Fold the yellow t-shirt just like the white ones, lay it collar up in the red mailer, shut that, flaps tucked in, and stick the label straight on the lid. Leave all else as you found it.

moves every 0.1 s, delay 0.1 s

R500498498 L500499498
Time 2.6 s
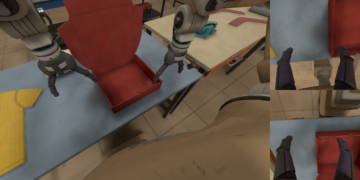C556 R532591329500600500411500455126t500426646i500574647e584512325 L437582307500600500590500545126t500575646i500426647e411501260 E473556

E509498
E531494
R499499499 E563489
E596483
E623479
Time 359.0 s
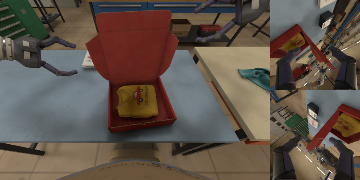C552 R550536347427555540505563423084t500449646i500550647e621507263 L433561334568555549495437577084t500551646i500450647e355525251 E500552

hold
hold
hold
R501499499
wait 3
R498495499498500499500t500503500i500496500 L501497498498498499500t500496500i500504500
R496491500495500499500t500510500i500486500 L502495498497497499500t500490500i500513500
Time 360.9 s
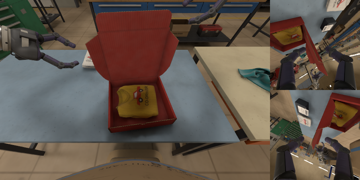C552 R537526350431571517511533406057t500462646i500535647e594493278 L438554333562561550470460587054t500537646i500466647e358518255 E500552

R481496502489500497500t500505500i500495500 L506491497492493497500t500495500i500503500e506487504
R481496502489499497500t500505500i500495500 L505491498492493497500t500495500i500503500
R480497502490499498500t500505500i500495500 L505491498492493497500t500499500i500501500
R480498501490499498500t500505500i500495500 L505491498493493497500t500494499i500510498
R481499501491499498500t500505500i500495500 L506491498493493497500t500496500i500502500
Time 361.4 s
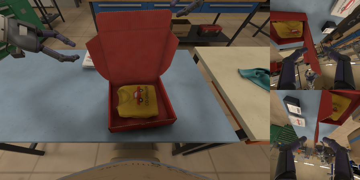C552 R527525351435576501513513402043t500469646i500529647e572494287 L440550332559565548456475587039t500530646i500474646e361512257 E500552

R481500500493500499500t500506500i500495500e472519515 L506491498493494497500t500492499i500510498
R482502498496500500500t500506500i500495500e487511508 L505492498493494497500t500499501i500497502
R483504496t500505499i500493498e495503503 L506492497493494497500i500497501
R483505495t500513496i500481494e498500500 L505493497494495498500
R482506494t500504499i500494499e497500500 L504493498495495498500
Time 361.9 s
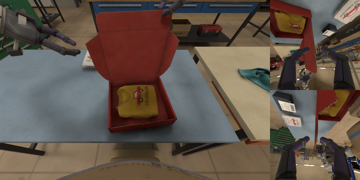C552 R515527351436577495514505401015t500482644i500514644e564497290 L442547331557568546445490583035t500526646i500475646e364507258 E500552

R485506495t500510497i500488496e496501501 L504494499496495498500
R487504496t500495502i500509503e496501501 L504495498496496498500
R493502497 L503496498
R499500497500500500500
hold
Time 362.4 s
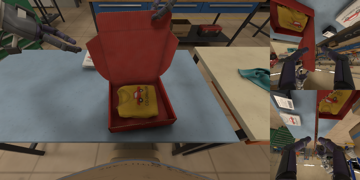C552 R510529350436577495514505401025t500479646i500520646e563497289 L443545331557569546441495581036t500526646i500474646e365506259 E500552

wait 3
L502499499
R502500497
hold
R502499497
hold
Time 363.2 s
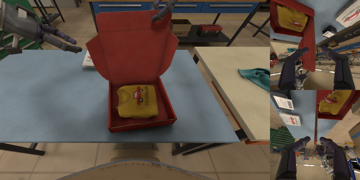C552 R510529350436577495514505401026t500478646i500521646e564496289 L444546331557569546441495581036t500526646i500474646e365506259 E500552

hold
Rt500505500i500496500
hold
Ri500496500
Rt500505500i500496500
Ri500496500
Rt500504500i500496500
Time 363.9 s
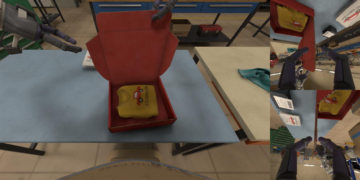C552 R510529350436577495514505401013t500486646i500516646e564496289 L444546331557569546441495581036t500526646i500474646e365506259 E500552

Rt500505500i500495500
Ri500495500
Rt500505500i500495500
Rt500505500i500495500
Ri500495500
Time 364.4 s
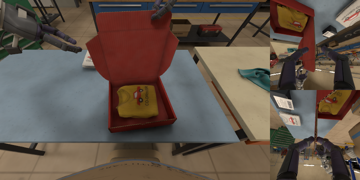C552 R510529350436577495514505401002t500491646i500510647e564496289 L444546331557569546441495581036t500526646i500474646e365506259 E500552

Rt500502499i500496498
Rt500507496i500487494
Rt500513492i500479488
R501499497503500501500t500516491i500478487
R502500494509500502500t500515492i500478488
R504500491513501502500 L502498498
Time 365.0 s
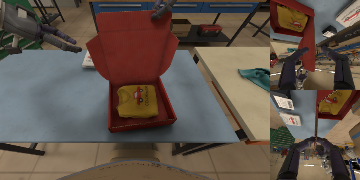C552 R510529350435576497514509401000t500494645i500507646e569494287 L444546331557569546441495581036t500526646i500474646e366506259 E500552

R504500490515500502500
R503501491515500502500
R503501492515500502500
R502502492514500502500
R502503492515500502500
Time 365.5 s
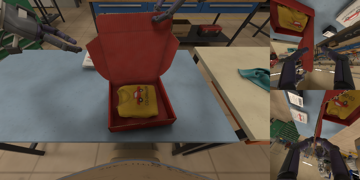C552 R511530346433572518513536408000t500493645i500507645e589492281 L444546331557569546441495581036t500526646i500474646e365506260 E500552

R503504492514500502500
R503505493514500502500
R502506494514500502500
R502507494514500502500i500480490
R502508494514500502500
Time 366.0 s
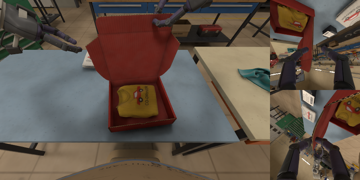C552 R511531343430561536512560421000t500491646i500506645e602496276 L444546331557569546441495581036t500526646i500474646e365506260 E500552

R502509495514500502500
R502510495514500502500t500518491i500482491
R502511495514501501500
R502512496514501501500
R501513497513500501500
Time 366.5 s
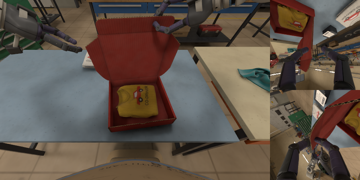C552 R512532341427544553508582443000t500489647i500505645e610502274 L444546332557569546441495581036t500526646i500474646e365506260 E500552

R501514497513500501500t500521490i500484492e509513501
R501515497514500501500e508515502
R501514498514500501500i500486494e509518503
R501514498513500501500e508521505
R501514498514500501500e507523506
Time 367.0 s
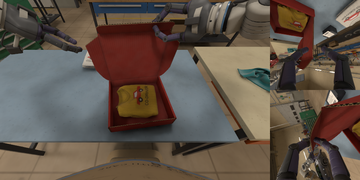C552 R512535340426528561505593464000t500489647i500503644e615510274 L444545332557569546441495581036t500526646i500474646e365506260 E500552

R501514498514500502500
R501513499514500502500
R501512500514500501500
R501512500514500501500
R501512500514500502500
